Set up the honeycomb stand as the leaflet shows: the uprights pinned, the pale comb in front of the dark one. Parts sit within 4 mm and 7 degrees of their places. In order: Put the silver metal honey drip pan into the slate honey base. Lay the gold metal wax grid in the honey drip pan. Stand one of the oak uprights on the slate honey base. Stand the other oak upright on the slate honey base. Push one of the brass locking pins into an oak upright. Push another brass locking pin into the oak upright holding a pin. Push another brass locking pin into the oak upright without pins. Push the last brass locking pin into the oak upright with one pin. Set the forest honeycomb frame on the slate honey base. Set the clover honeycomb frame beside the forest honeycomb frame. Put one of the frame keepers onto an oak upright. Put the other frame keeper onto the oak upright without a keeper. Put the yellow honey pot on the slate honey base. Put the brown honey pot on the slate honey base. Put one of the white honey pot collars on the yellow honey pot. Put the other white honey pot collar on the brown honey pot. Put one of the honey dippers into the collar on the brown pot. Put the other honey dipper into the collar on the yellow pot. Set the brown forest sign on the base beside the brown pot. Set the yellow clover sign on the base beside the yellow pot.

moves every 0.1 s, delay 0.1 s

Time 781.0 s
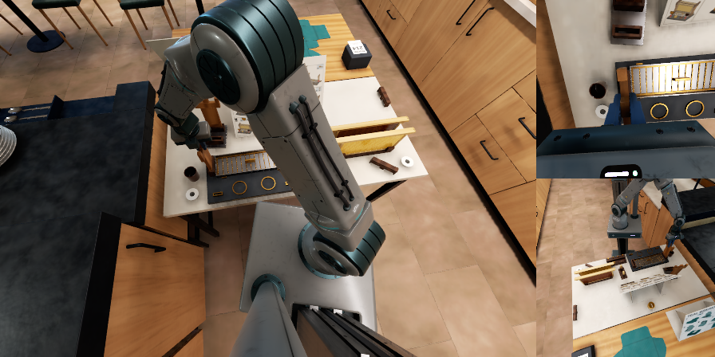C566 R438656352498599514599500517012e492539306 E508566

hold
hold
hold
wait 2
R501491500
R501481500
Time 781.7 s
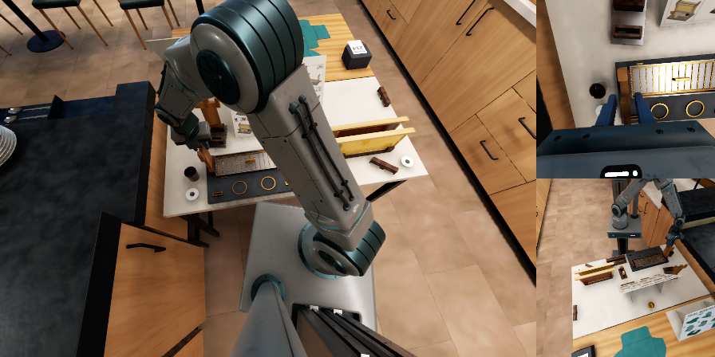C566 R438656352498599514599500517030e492539306 E508566

R500471500
R500467501
R500466510500496500500
R501469520500490500500
R500475529500481500500
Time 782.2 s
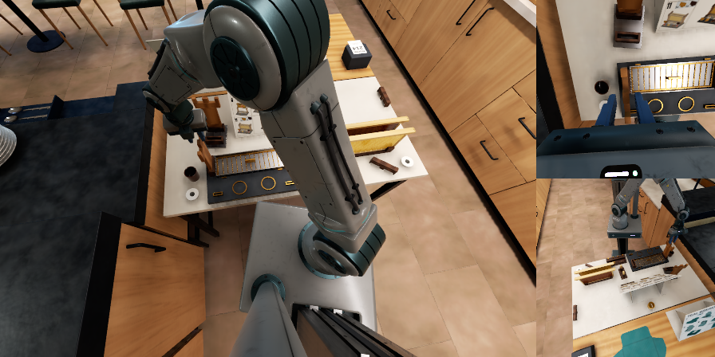C566 R438642353497599515598500519030e498534303 E508566

R499482532500474500506
R499487533500471500500
R499490533500471500500
R499494533500471500500
R498498534500471500500
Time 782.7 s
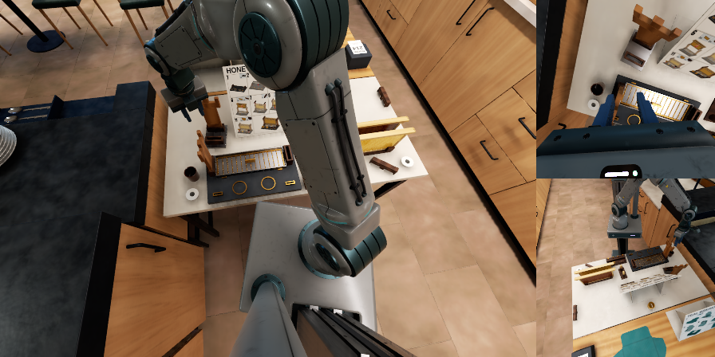C566 R437633369492599512581500559036e504536313 E508566

R498502534500470500500
R499505534500470500500
R499508533500470500500
R498509533500471500500
R498511532500472501500
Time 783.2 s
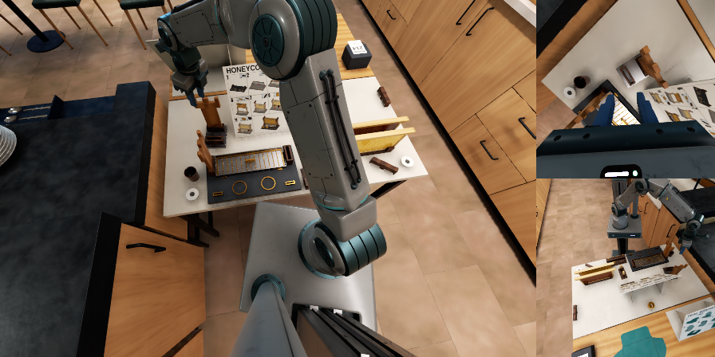C566 R437634385488599506543500590036e506547328 E508566

R498512532500473501500
R499514531501480500500
R499516527501488500500
R498514517501494500500
R499511508
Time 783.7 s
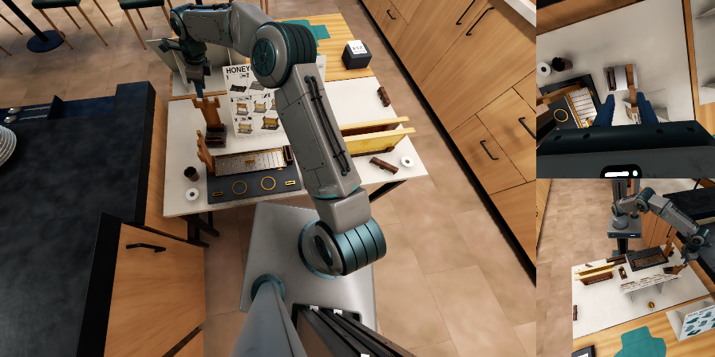C566 R436641403486599500499500600036e504565341 E508566

R500505503
hold
hold
hold
R498507499499500500500
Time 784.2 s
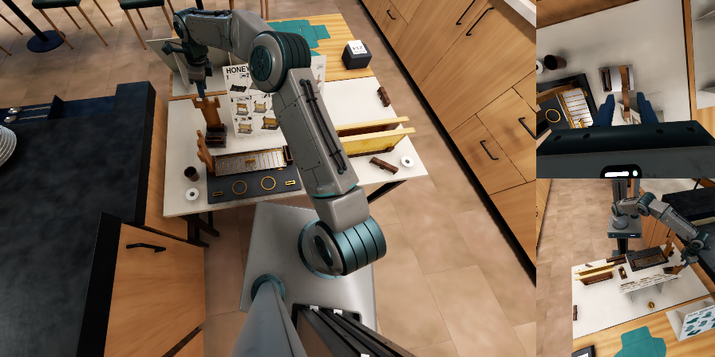C566 R435644406486599500497499600036e503568343 E508566

R497514499
R498518499
R500518499
R501518499
R500517500
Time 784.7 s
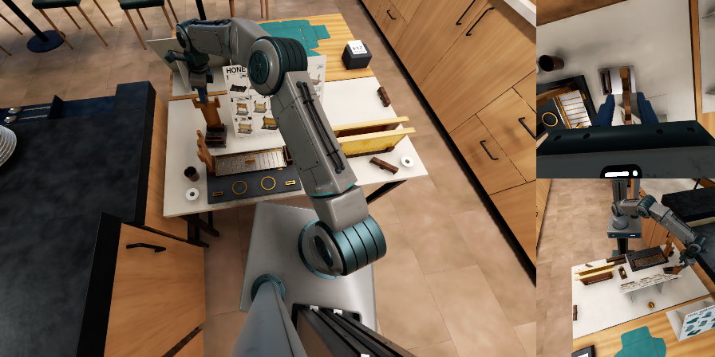C566 R434651405486599499497500600036e502571344 E508566

R500517500
R500516500
R501513500
R500508500
R500504500
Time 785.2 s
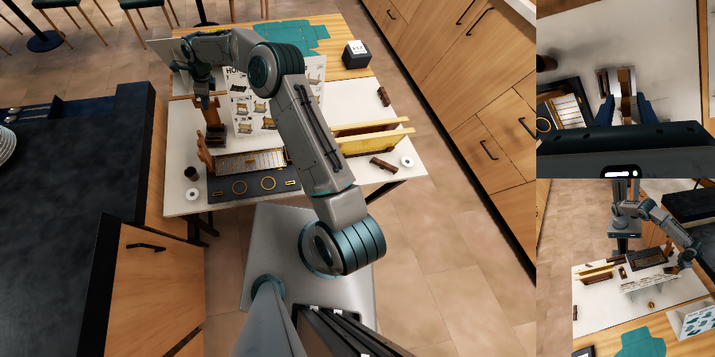C566 R435659405486599499497500600036e501574345 E508566

hold
R501500500
R501499500500500500471
hold
hold
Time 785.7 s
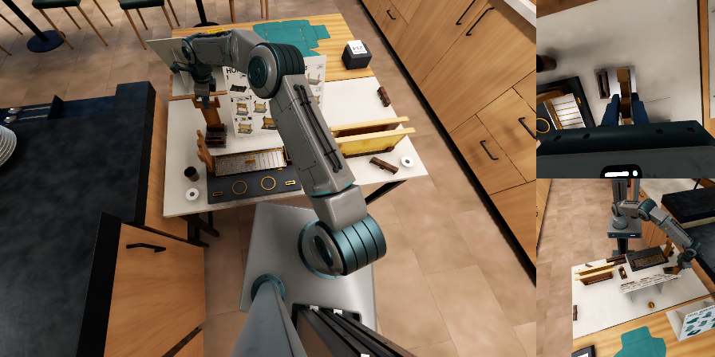C566 R435660405486599499497500600018e501575346 E508566

R500500500
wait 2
R500493500
R500486500
R500480499
R501479499
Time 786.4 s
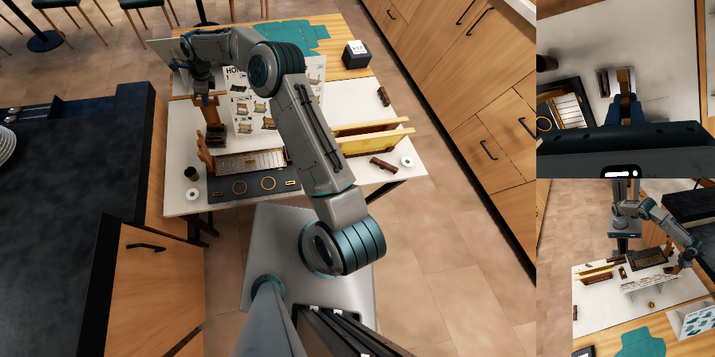C566 R435657405486599499497500600012e501574345 E508566

R501478499
R503479496
R510478486500503500500
R519479476500507500500
R526481470500512500500
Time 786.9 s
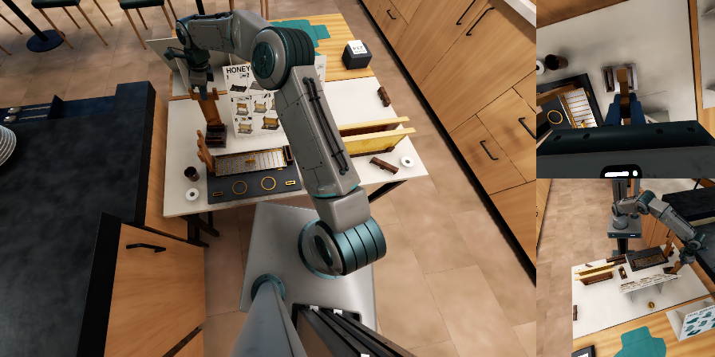C566 R437646401486599500500500600012e504566342 E508566

R530486470500517500500
R529489473499519500500
R529491476499519500500
R529492478500519500500
R531493479500520500500
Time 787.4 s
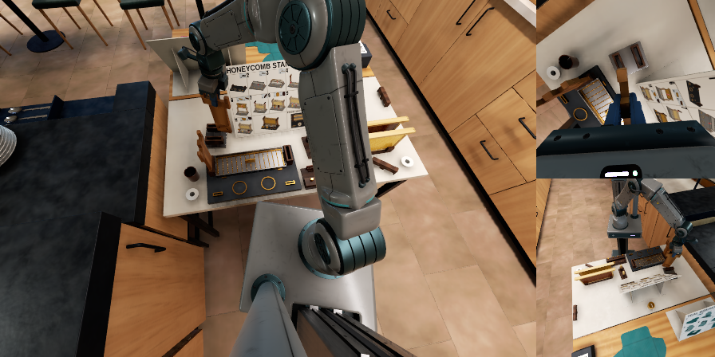C566 R452639387486599504531500595012e515545330 E508566

R531493480499520500500
R533495482499519500500
R533496484500519499500
R535496486500519499500
R535497486500519500500
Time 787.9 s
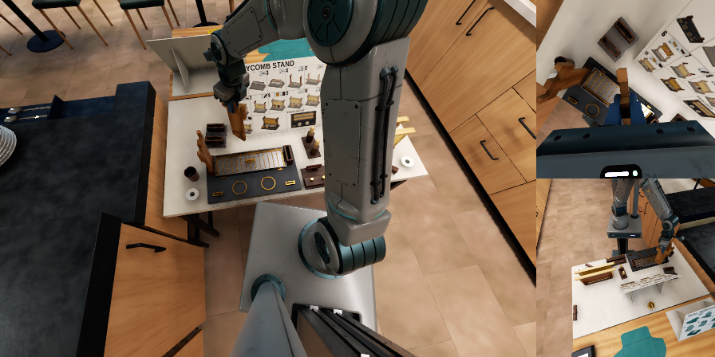C566 R469637378489599509563500578012e522532316 E508566

R536498488500519500500
R536499488500519500500
R536499489499519500500
R537500490499520499500
R537500491500520499500
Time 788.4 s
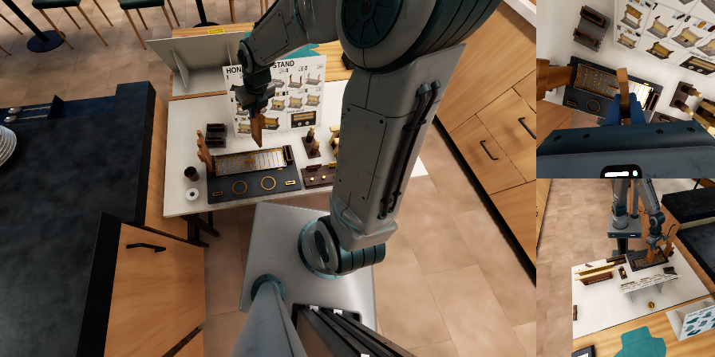C566 R488636372492599512586501552012e528525305 E508566

R537501491500519500500
R539502491500518500500
R544504491500516500500
R546506491500513499500
R539509493500508499500
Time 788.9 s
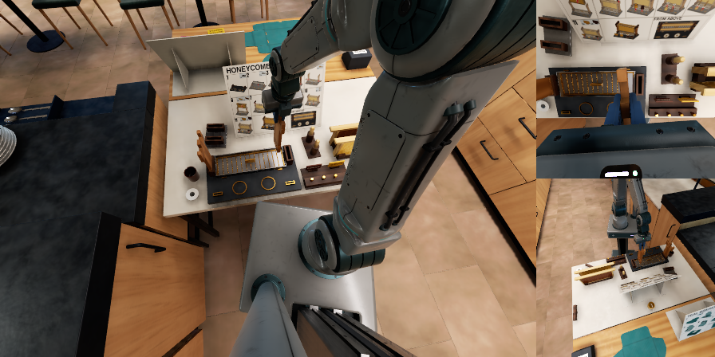C566 R509638367496599514598501521012e533522297 E508566

R527511495
R514512498
R505511499
R501507500500500500500
hold
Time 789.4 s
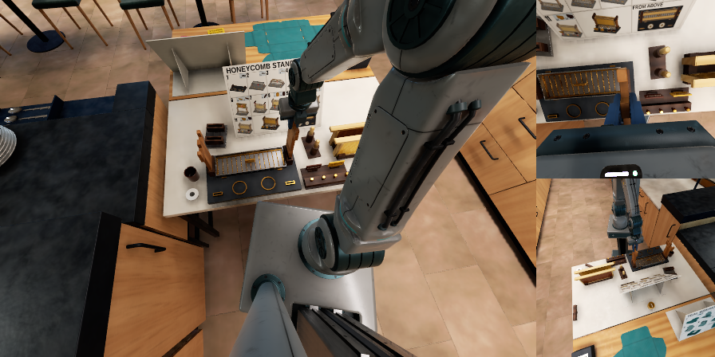C566 R519643365498599514599500517012e535522297 E508566

hold
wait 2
R499500499
R499502498
R500504499
R500505500
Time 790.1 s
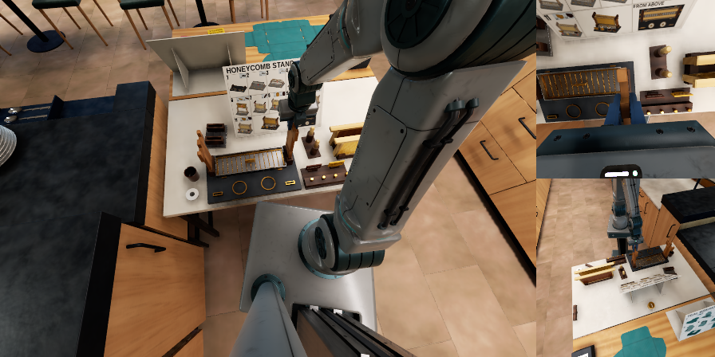C566 R519644365498599515599500517012e535522298 E508566

R500505501
R500505501
R500505500
R500500500
hold
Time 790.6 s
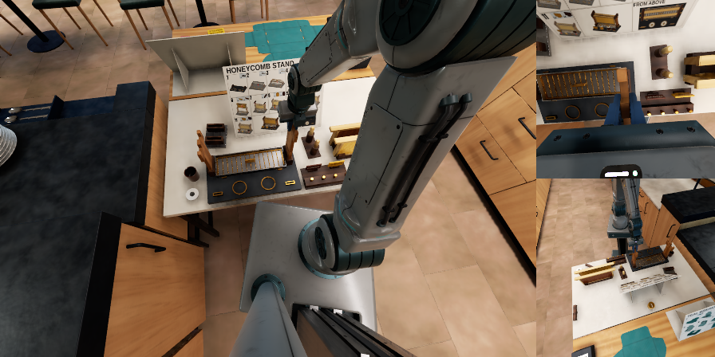C566 R519646366498599514599500517012e535523300 E508566

hold
hold
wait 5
R501499500
R501498500
hold
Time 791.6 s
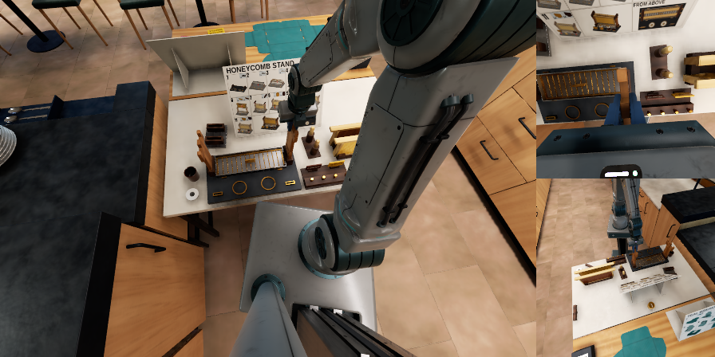C566 R519646365498599514599500517012e535523300 E508566

hold
R501500500
R501502500
R500504499
R500505500
R500500500
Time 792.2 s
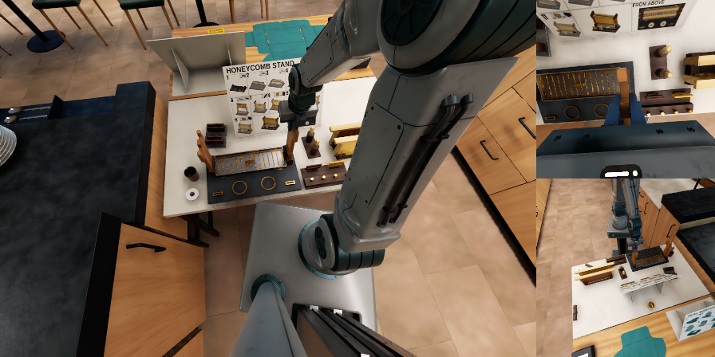C566 R519646366498599515599500517012e535523300 E508566

hold
hold
hold
hold
hold
R500500499
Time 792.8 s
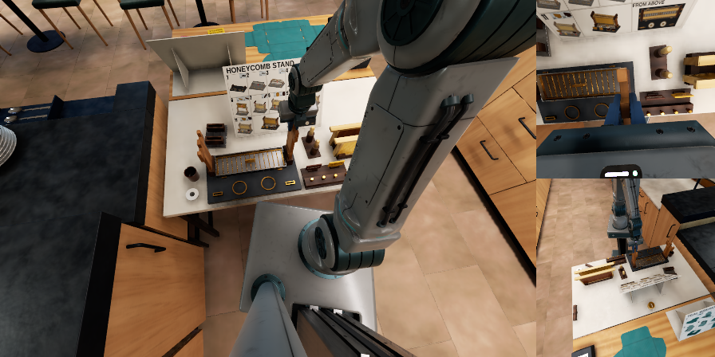C566 R519646366498599515599500517012e535523300 E508566

hold
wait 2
R500499500
R500498500
hold
hold
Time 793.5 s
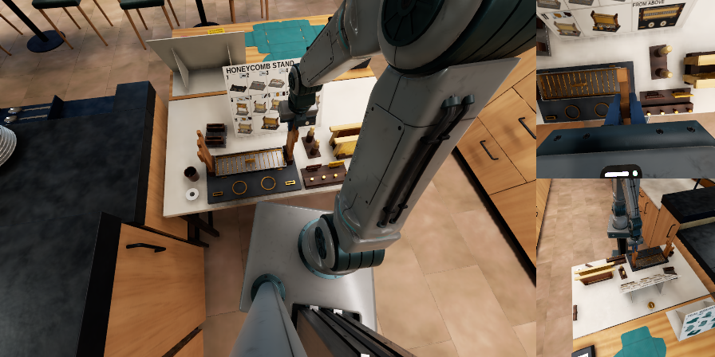C566 R519646365498599514599500517012e535522300 E508566

R500500500
R499502500
R500504500
R500505500
R500506500
R500506499
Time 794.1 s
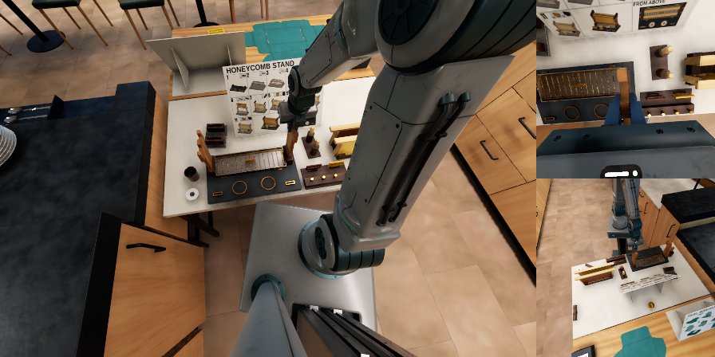C566 R519647366498599515599500517012e535523301 E508566

R500506499
R500505500
R500505500
R500506500
R501506499
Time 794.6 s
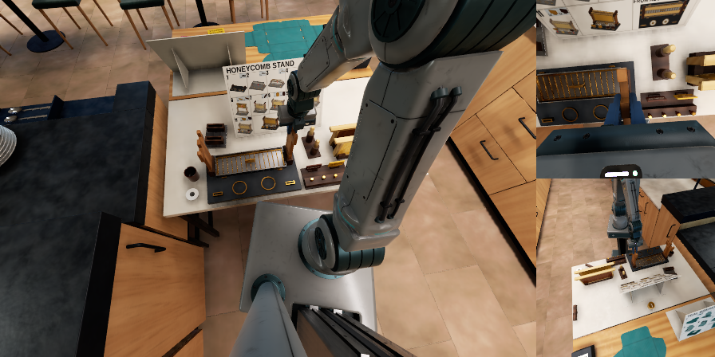C566 R519650365498599515599500517012e534524303 E508566

R501506500
R500505500
R500505500
R500505500
R500506500
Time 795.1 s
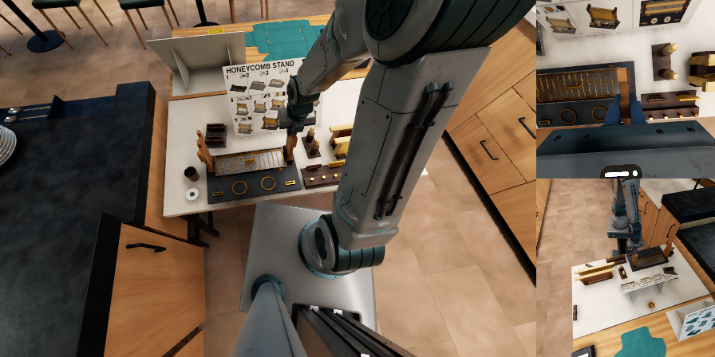C566 R519654365498599515599500517012e534525306 E508566

R500506500
R500505500
R500505500
R500505500
hold
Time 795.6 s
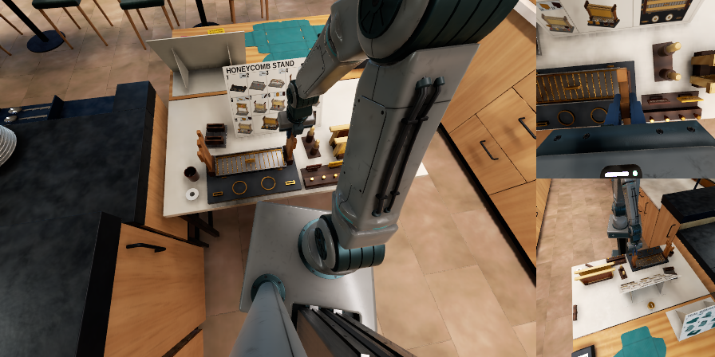C566 R519657365498599514599500517012e533526308 E508566

R500500500
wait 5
R500500500500500500518
hold
hold
hold
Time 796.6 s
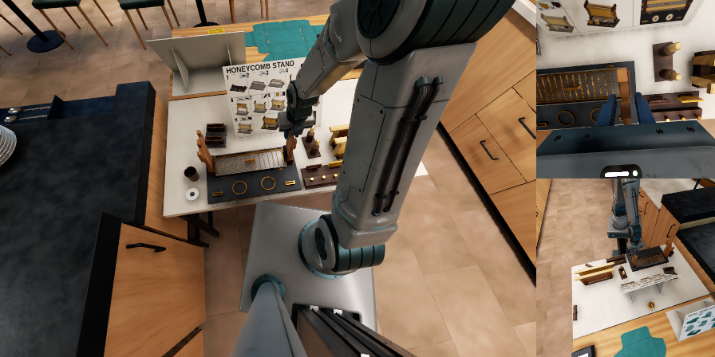C566 R519657366498599514599500517030e533526309 E508566

hold
hold
hold
hold
hold
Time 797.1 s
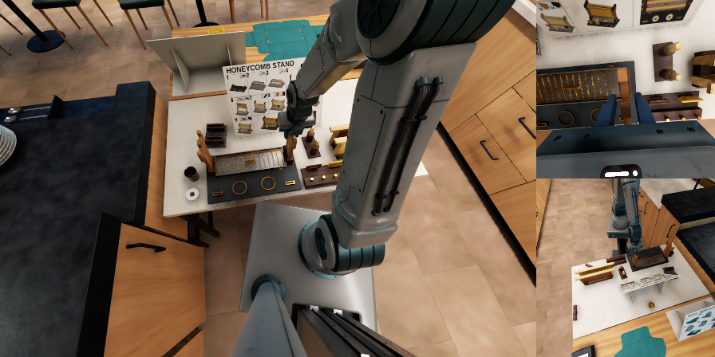C566 R519657366498599514599500517030e533526309 E508566

hold
R500491499
R500481499
R500471500
R499467500
R488466499
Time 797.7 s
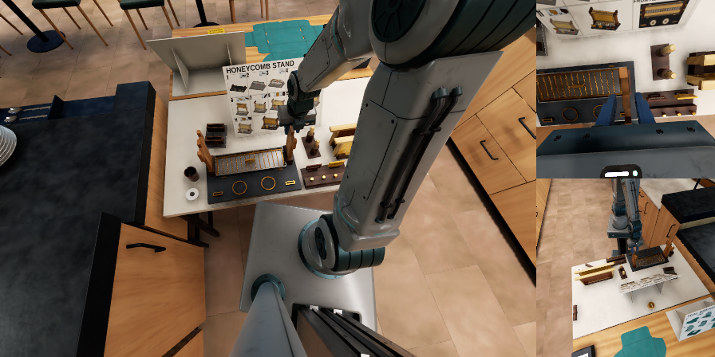C566 R519648366498599515599500517030e534524303 E508566

R474468498
R461473497
R454478495499502500539
R450483493498505500500
R447487492498509500500
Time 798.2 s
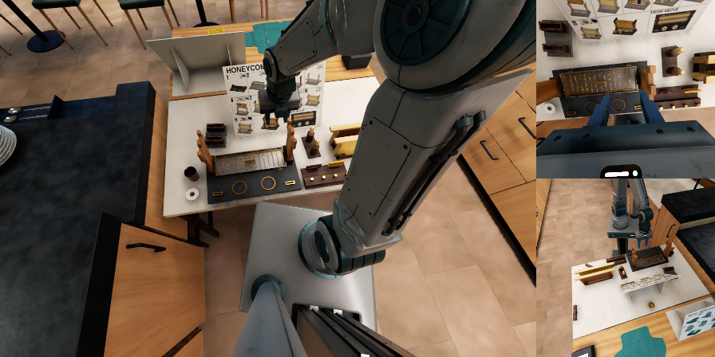C566 R502633364498599514599500515062e532521293 E508566

R446493491498512500500
R446497490497514500500
R447500489497515501500
R447502489497515501500
R447503488497515501500
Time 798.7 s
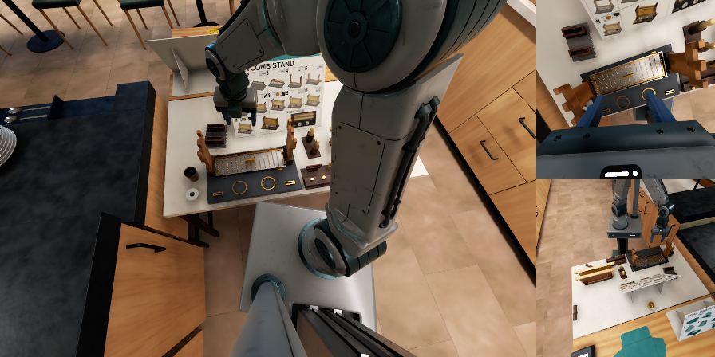C566 R474631358501600509600500491069e522523297 E508566

R446503488497515501500
R446504489497515501500
R446505490497515501500
R446506490497515502500
R447508490497515502500
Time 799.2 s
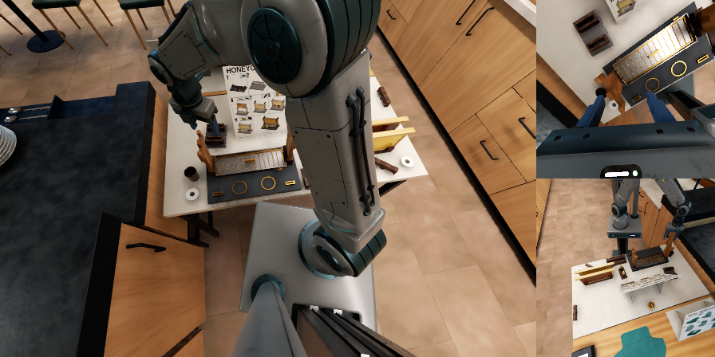C566 R445633352502600504593500464069e507530303 E508566

R449514491497512502500
R451521492498509501500
R458530492
R466539492
R477546494500500501500
